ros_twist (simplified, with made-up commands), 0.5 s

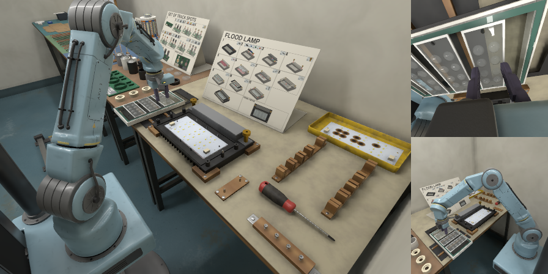R 478 335 48, 0 0 -100, 100 -2 0, 35. Base. Camera 99 -479 499, 48 63 -61, 78 -63 -3

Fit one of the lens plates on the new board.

twist: {linear: {x: -0.011, y: -0.083, z: 0.077}, angular: {x: 0.00, y: 0.00, z: -0.60}}
gripper: {position: 0.000}
cmd_vel: {linear: {x: 0.000, y: 0.000}, angular: {z: 0.000}}
